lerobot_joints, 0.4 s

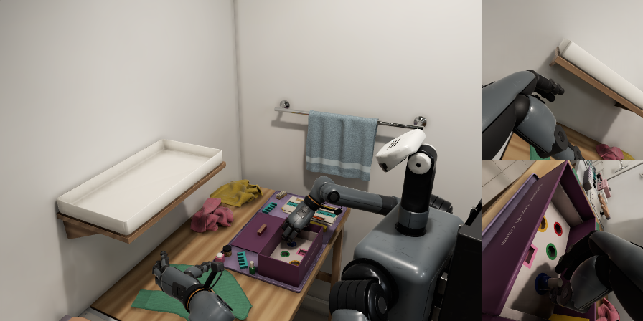R joints 13 56 -16 128 73 -66 -53, 514 -176 60, 42 -1 -91, 1 100 -1, 23, tips 17 27 124, 25 67 125, 6 67 125, -13 40 66. L joints -28 48 46 124 -83 43 -133, 457 359 311, 57 -77 -28, -81 -57 -10, 96, tips 17 13 122, 29 -106 123, 6 -107 125, -18 -107 121. Torso joints 558. Base. Camera -204 837 974, 62 -65 -43, -74 -67 -4
{"right_j1.pos": 12.5, "right_j2.pos": 56.1, "right_j3.pos": -16.4, "right_j4.pos": 127.9, "right_j5.pos": 73.0, "right_j6.pos": -66.0, "right_j7.pos": -53.0, "right_grip.pos": 24, "right_thumb_x.pos": 16.8, "right_thumb_y.pos": 27.3, "right_thumb_z.pos": 123.8, "right_index_x.pos": 25.3, "right_index_y.pos": 66.6, "right_index_z.pos": 124.5, "right_middle_x.pos": 5.6, "right_middle_y.pos": 67.0, "right_middle_z.pos": 124.9, "right_ring_x.pos": -13.1, "right_ring_y.pos": 40.0, "right_ring_z.pos": 65.6, "left_j1.pos": -28.1, "left_j2.pos": 48.2, "left_j3.pos": 46.0, "left_j4.pos": 123.8, "left_j5.pos": -82.7, "left_j6.pos": 43.1, "left_j7.pos": -133.1, "left_grip.pos": 100, "left_thumb_x.pos": 16.8, "left_thumb_y.pos": 12.6, "left_thumb_z.pos": 122.0, "left_index_x.pos": 29.1, "left_index_y.pos": -106.0, "left_index_z.pos": 123.5, "left_middle_x.pos": 5.6, "left_middle_y.pos": -106.9, "left_middle_z.pos": 124.6, "left_ring_x.pos": -18.0, "left_ring_y.pos": -107.0, "left_ring_z.pos": 121.0, "t1.pos": 557.7, "forward.pos": 0.0, "left.pos": 0.0, "turn_left.pos": 0.0}

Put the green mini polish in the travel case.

{"right_j1.pos": 24.7, "right_j2.pos": 53.7, "right_j3.pos": -19.0, "right_j4.pos": 126.7, "right_j5.pos": 80.7, "right_j6.pos": -72.3, "right_j7.pos": -55.0, "right_grip.pos": 26, "right_thumb_x.pos": 16.5, "right_thumb_y.pos": 26.5, "right_thumb_z.pos": 123.8, "right_index_x.pos": 25.3, "right_index_y.pos": 66.6, "right_index_z.pos": 124.5, "right_middle_x.pos": 5.6, "right_middle_y.pos": 67.9, "right_middle_z.pos": 124.9, "right_ring_x.pos": -13.3, "right_ring_y.pos": 40.0, "right_ring_z.pos": 66.1, "left_j1.pos": -28.1, "left_j2.pos": 48.2, "left_j3.pos": 45.9, "left_j4.pos": 123.8, "left_j5.pos": -82.7, "left_j6.pos": 43.1, "left_j7.pos": -133.1, "left_grip.pos": 100, "left_thumb_x.pos": 16.8, "left_thumb_y.pos": 12.6, "left_thumb_z.pos": 122.0, "left_index_x.pos": 29.1, "left_index_y.pos": -105.9, "left_index_z.pos": 123.5, "left_middle_x.pos": 5.6, "left_middle_y.pos": -106.9, "left_middle_z.pos": 124.6, "left_ring_x.pos": -18.0, "left_ring_y.pos": -107.0, "left_ring_z.pos": 121.0, "t1.pos": 557.7, "forward.pos": 0.1, "left.pos": 0.0, "turn_left.pos": 0.0}
